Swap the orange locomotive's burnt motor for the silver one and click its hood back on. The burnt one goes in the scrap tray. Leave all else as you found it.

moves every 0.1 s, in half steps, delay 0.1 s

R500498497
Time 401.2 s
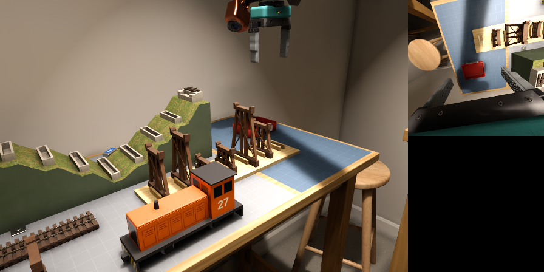C522 R542523454500600500422500437110

E490502
E465508
E430516
E398523
E382526
E386525
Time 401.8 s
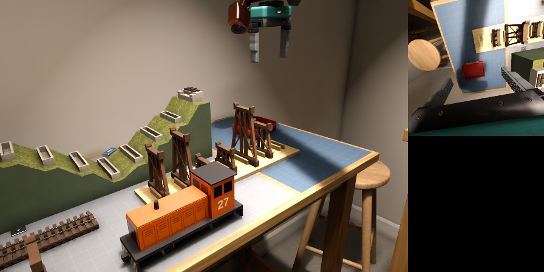C522 R542523454500600500422500437110

E410520
hold
hold
hold
hold
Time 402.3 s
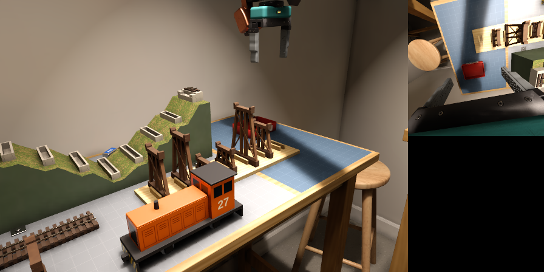C522 R542523454500600500422500437110

hold
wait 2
R489498478500492500500
R477500456500482500493
R456500421500468500500
R443502398500456500487
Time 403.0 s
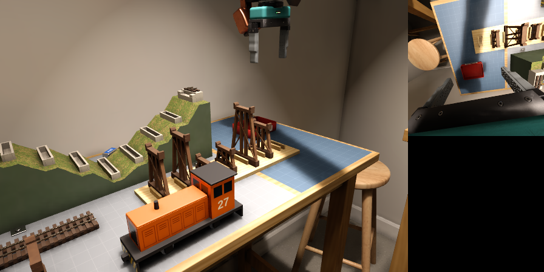C522 R540523451500600499426500433103

R433502379500450500500
R429504375500446500495
R427504371501446502500
R427504373501446502495
R427504371501446502500
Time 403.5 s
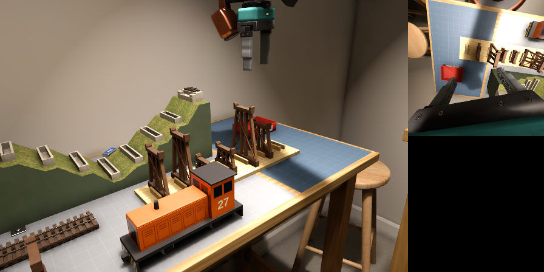C522 R527524427501600500453500412087

R427504373498446501495
R428504372498446501500
R427506372498446501495
R428506373498446500500
R426504371500446502495
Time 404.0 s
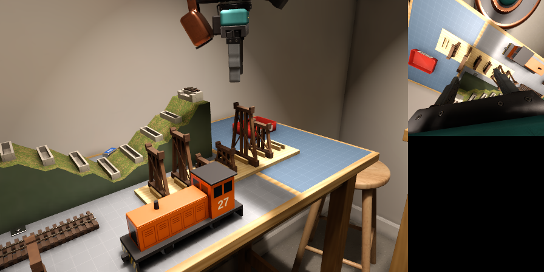C522 R512526402501600500489500401077

R427504373498444502500
R427504372500444502495
R428506372498446502500
R428510373498446502497
R429522376498450501500
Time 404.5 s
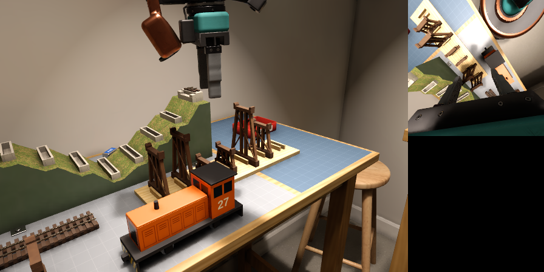C522 R497527376501600501527501404064

R431538381499454502500
R438562388499460502500
R444580400499466502500
R457592421497476501500
R468594442497484501500
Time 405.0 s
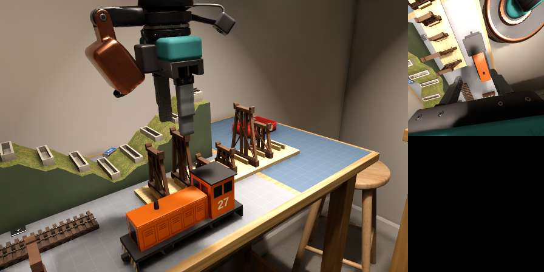C522 R484538354500600501555501416064

R482580466
R491560481499496502500
R497536493
R500520497
hold
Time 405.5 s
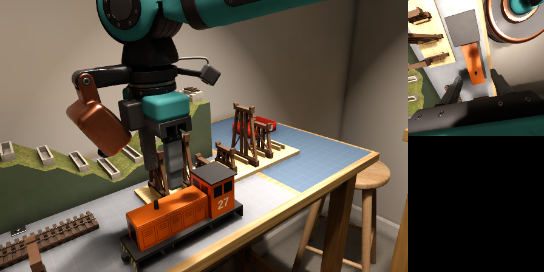C522 R481552348500600500559500419064

hold
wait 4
R503496500
hold
hold
R505514504
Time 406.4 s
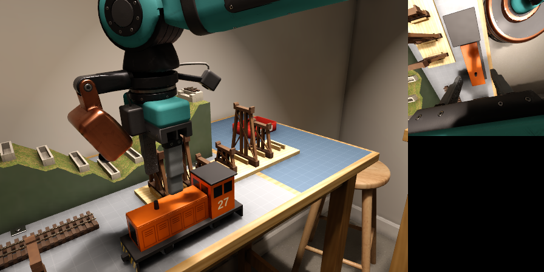C522 R481552348500600500559500419064

R505534506500498500500
R507560508
R505574506
R503572502
R502558501
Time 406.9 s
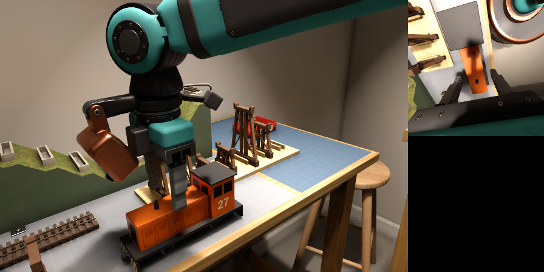C522 R481563350500600500560500420064

R503540500
R503524500
R503512500
hold
hold
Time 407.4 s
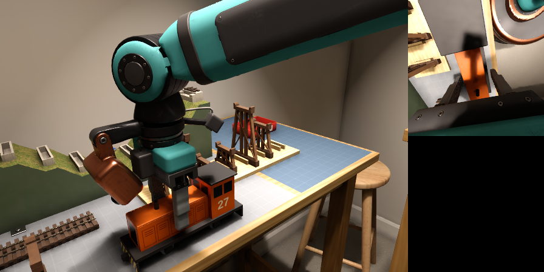C522 R482569350500600500560500420064

R501498498500500500493
hold
R501498498500500500493
hold
R503498500500500500493
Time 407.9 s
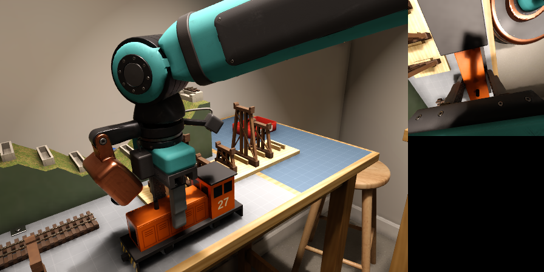C522 R481569350500600500560500420050

hold
R503498500500500500493
hold
R504498498500500500493
R504498498500500500504
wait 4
R503494500
R503490500
R503484500
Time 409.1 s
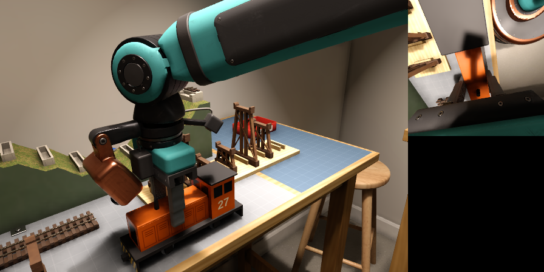C522 R481569350500600500560500420042

R504476498
R501478498
R501480498
hold
hold
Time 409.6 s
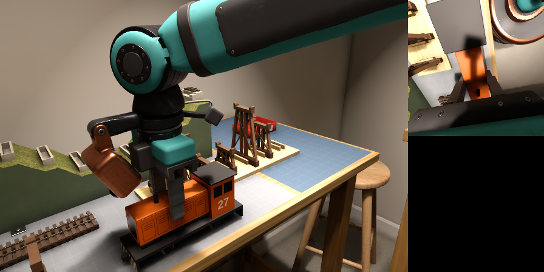C522 R481566350500600500560500420042

hold
hold
R500476497
R500452497
R501422498
R508406503
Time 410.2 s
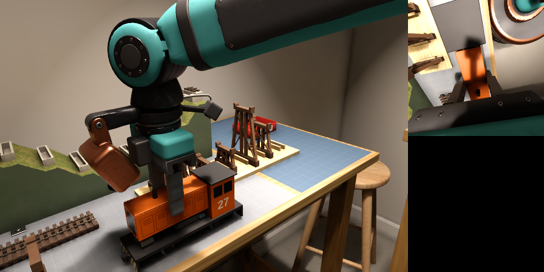C522 R481561349500600500560500420042

R525410516
R546424532
R572450551
R596472566
R607490574
